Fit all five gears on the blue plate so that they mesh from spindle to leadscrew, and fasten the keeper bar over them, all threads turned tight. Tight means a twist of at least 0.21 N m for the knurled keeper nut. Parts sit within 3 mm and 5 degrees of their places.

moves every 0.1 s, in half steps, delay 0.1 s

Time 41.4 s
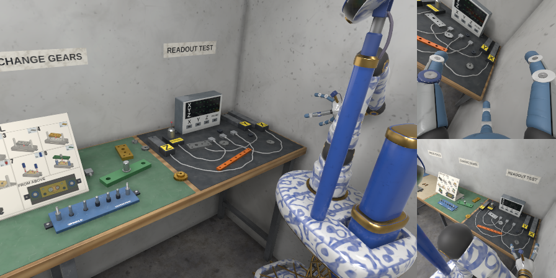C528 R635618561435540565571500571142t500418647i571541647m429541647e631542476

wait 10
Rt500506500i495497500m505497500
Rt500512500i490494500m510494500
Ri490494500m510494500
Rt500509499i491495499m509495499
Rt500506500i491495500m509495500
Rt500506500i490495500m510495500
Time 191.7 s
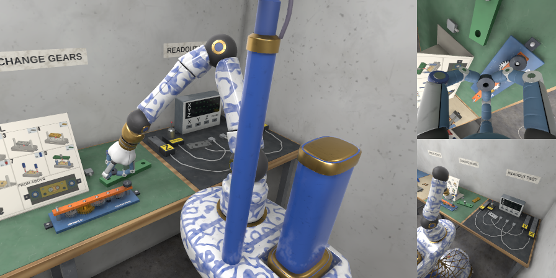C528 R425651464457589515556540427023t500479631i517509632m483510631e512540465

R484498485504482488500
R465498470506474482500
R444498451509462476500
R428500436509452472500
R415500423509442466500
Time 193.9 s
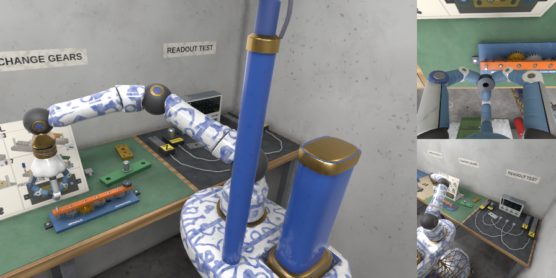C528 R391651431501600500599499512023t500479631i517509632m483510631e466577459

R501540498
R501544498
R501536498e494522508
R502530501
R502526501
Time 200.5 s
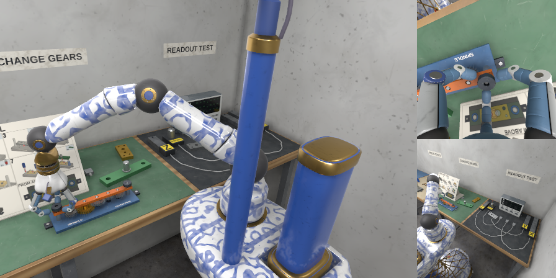C528 R391665430501600500400501509039t500472633i524514632m476514633e464569443

R502500501500390500500
R502500501500390500500
R500500500500390500500
R501500498500390500500
R500500500500390500500
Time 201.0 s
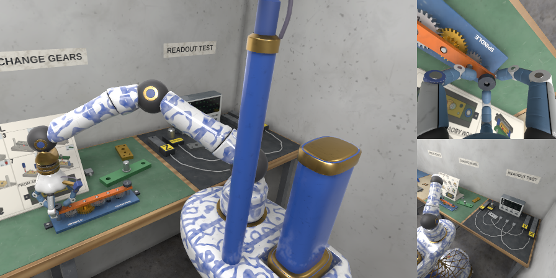C528 R391665430501600500438501421039t500472633i524514632m476514633e464572448

R500498500500390500500
R500500500500390500500
R500500500500390500500e500518523
R500500500500390500500
R500500500500390500500
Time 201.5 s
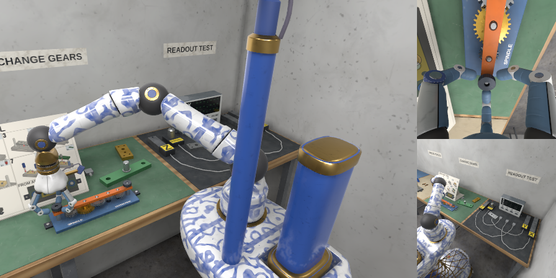C528 R391665430501600500533500406039t500472633i524514632m476514633e464576454

R501500498500390500500
R501498498500388500500
R502498501500388500500e498524522
R500500500500390500500
R500500500500398500500
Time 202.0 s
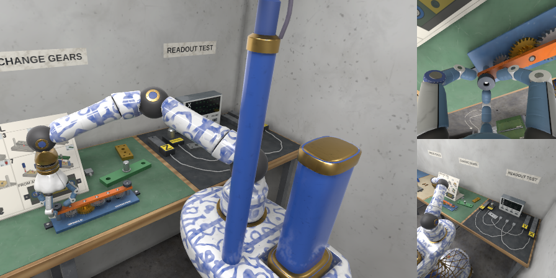C528 R391664430501600500597499477039t500472633i524514632m476514633e464580458

R500500500500434500500
R502500501500474500500
R500500500
hold
Rt500504500i498499500m502499500
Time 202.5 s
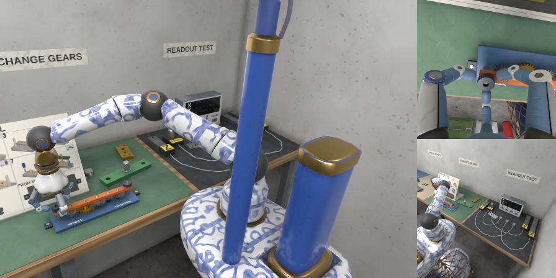C528 R391665430501600500597499526039t500472633i524514632m476514633e463583460

Rt500506500i496498500m504498500
hold
Rt500504500i496498500m504498500
Rt500503500i496498500m504497500
R502500501500502500500t500498500i496498500m504497500
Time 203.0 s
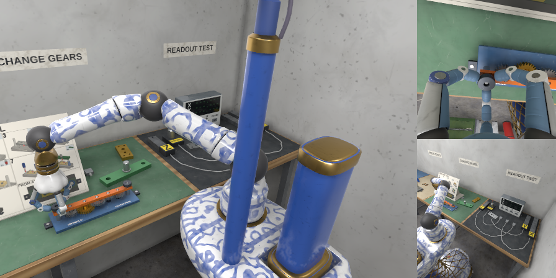C528 R391665430501600500597499526030t500478633i520512632m480512633e463583460

R502500501500510500500i496498500m500499500
R502500501500546500500t500502498i497498498m504498498e502498501
R500500500502586501500t500509495i490495493m511494493
R498500499502606501500t500513492i485492488m517490487
R498498499500610500500t500512493i484492488m517489487
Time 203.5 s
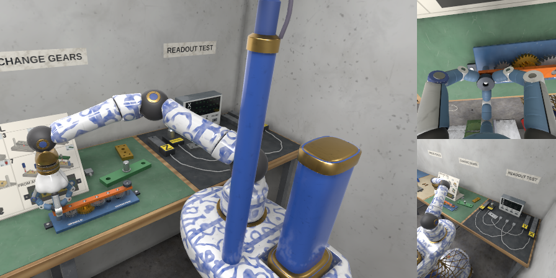C528 R391665430501600500600499494025t500479632i517509632m482511632e464582460

R499496502499612502500i484492489m515489488
R499496502500612500500m514489489e501486488
R499496502500612500500
R499496502500612500500
R499496502500610500500
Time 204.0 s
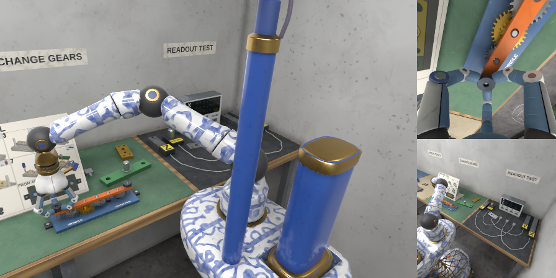C528 R391665430501600500549500413023t500480631i517509631m484511631e464578456

R500496503500612500500
R500496503500612500500
R500496503500612500500e501488483
R500496503500610500500
R500496503500610500500
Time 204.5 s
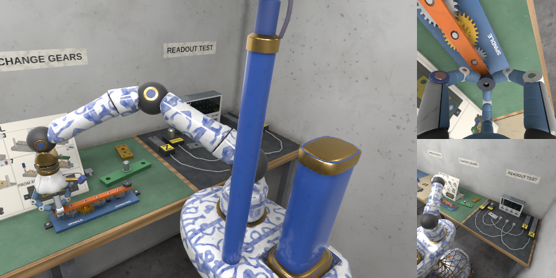C528 R391665430501600500452501412023t500480631i517509631m484511631e464573451

R500496503500612500500
R500496503500612500500
R502496501500612500500
R502494501500612500500
R502494501500612500500e502488481
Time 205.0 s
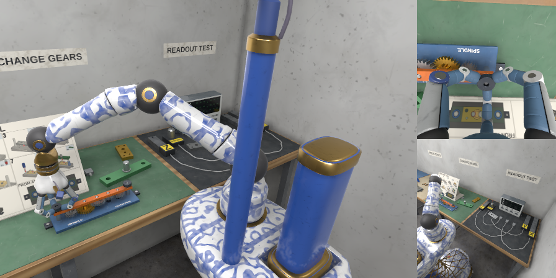C528 R391665430501600500400501493023t500480631i517509631m484511631e464570444

R502496501500610500500i484493490m514488489
R502496501500610500500
R502494501502612501500
R502494501502612501500
R500494500500612500500
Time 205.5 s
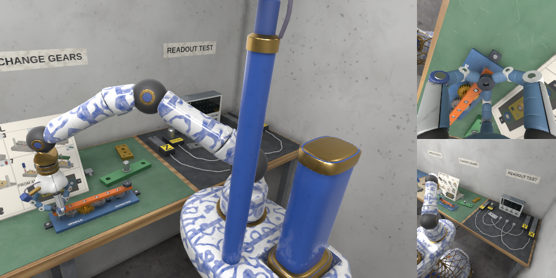C528 R391665430501600501441500581023t500480632i517509631m484510632e464568438

R500494500499610502500
R501494498502610501500
R501494498500612500500
R500494500500612500500e500498480
R500494500500612500500
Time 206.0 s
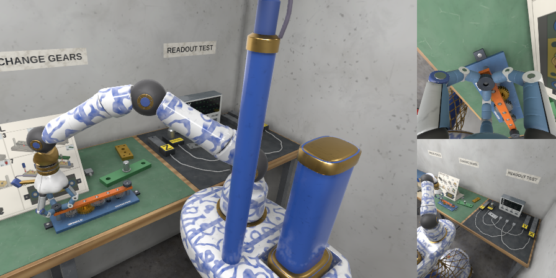C528 R391665431501600500537499593023t500480632i516509631m483510632e464566431

R501494498500610500500
R500494497502610501500
R498494499502604501500
R498494499500568500500
hold
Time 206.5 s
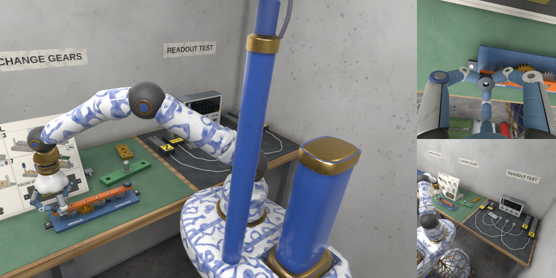C528 R391665431501600501598499520023t500480632i516509632m483510632e464566425

hold
hold
Rt500506496i492496495m509494494e500500490
R498494499500490500500t500501500i499500500m501500500
R498496499500454500500t500499500i501500500m499500500e501500496
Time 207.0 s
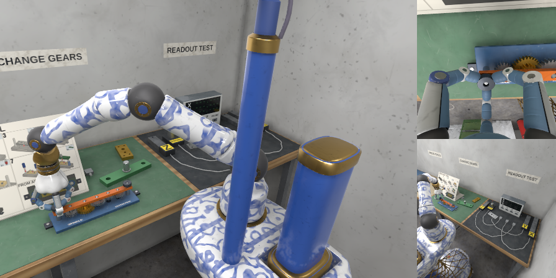C528 R391665431501600500600499509023t500480632i516510632m483510632e464566424

R500496500500414500500t500498500i501500500m499500500
R500498500500392500500t500497499i501500499m499500499
R500500500500388500500t500497500i502500499m499501499
R500500500500388500500t500495500i505502499m495503499
R502500501500388500500i506503500m494503499
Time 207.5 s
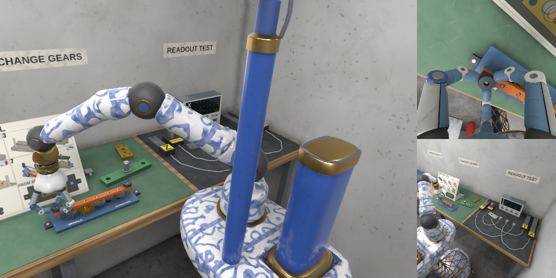C528 R391664430501600500569499572029t500477632i519511632m480512633e464566426

R502500501500388500500i504502500m496502499
R502500501500388500500m499501500
R500500500500390500500
R500500500500390500500t500500501m501500501
R501500498500390500500
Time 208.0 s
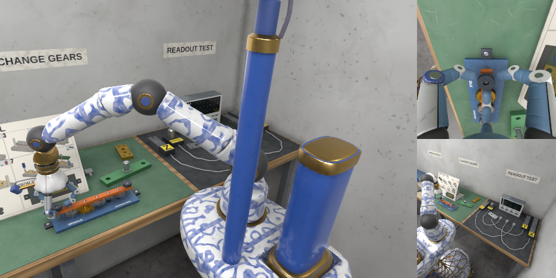C528 R391665430501600501476500597039t500473632i524514632m476514632e464566433

R502500501500388500500
R502500501500388500500
R500500500500390500500
R500500500500390500500e498512532
R500500500500390500500
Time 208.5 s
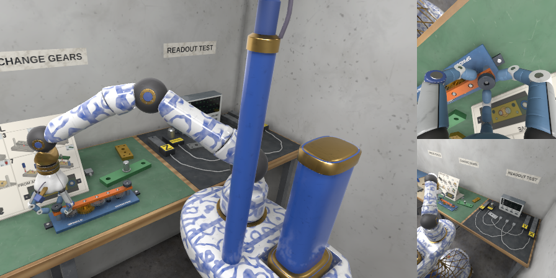C528 R391665430501600501405500532039t500473633i524514632m476514633e464567439

R500500500500388500500
R500500500500388500500
R500500500501390498500
R500498500500390500500
R502500501500390500500
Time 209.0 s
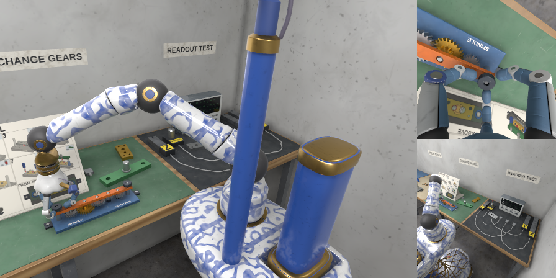C528 R391665430501600501423501437039t500473633i524514632m476514633e464571446

R503500500500388500500
R500500500500388500500
R500500500500390500500
R500500500501390498500
R500500500500388500500e500518523
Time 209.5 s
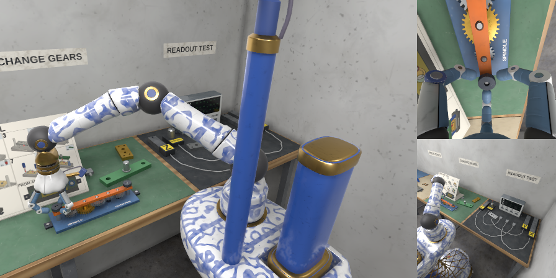C528 R391665430501600500512500401039t500473633i524514632m476514633e464574452

R501500498500388500500
R500500500500390500500
R500500500500390500500
R500500500500388500500e500524523
R502500501500388500500
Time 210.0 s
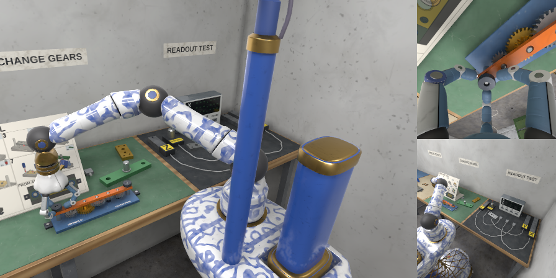C528 R391665430501600500590499457039t500473633i524514632m476514633e464578456

R500500500500396500500
R501500498500434500500
R500500500500474500500
hold
hold
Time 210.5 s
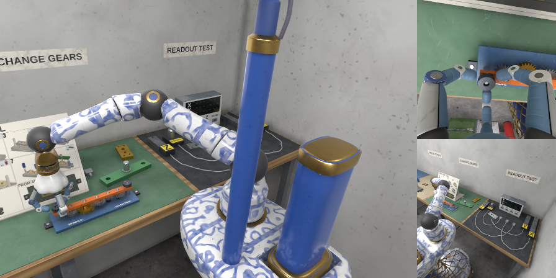C528 R391665430501600500597499525039t500473633i524514632m476514633e463582459

Rt500503500i498499501m502498500
Rt500505500i496498501m504497500
R502498501500502500500m504497500
Rt500504500i495497500m505497500
Rt500503500i495497500m505497500
R501500498500508500500t500503500i495497500m505497500
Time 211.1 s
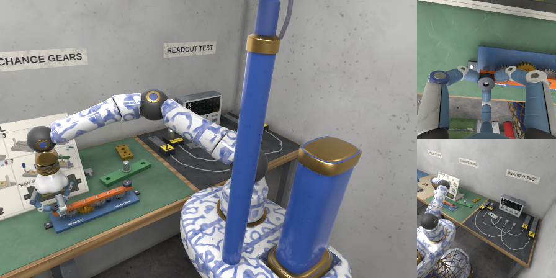C528 R391665430501600500597499525029t500478633i520512633m480511633e464582459

R500500500500546500500t500498499i495497499m500500499e498500499
R500500500500586500500t500502498i496498497m504497497
R500500500500606500500t500507495i489494492m511493492
R498500499500610500500t500513492i484492487m517489487
R498500499500612500500i483491487m518488487
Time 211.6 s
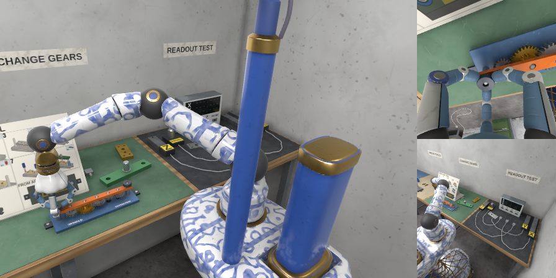C528 R391665430501600500597499474025t500479632i517509633m483511633e464580458

R499498502502612501500i483492488m516489488
R499496502502612501500t500511494e501486486
R499496502500612500500m516488488
R499496502500612500500
R499496502500612500500
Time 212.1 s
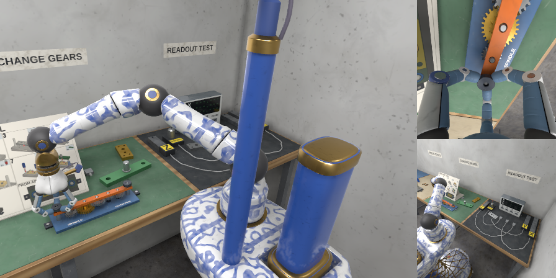C528 R391665430501600500530500404023t500480632i517509632m484511632e464576454

R499498502500612500500
R500496503500612500500
R500496503500612500500
R500496503500612500500
R500496503500612500500
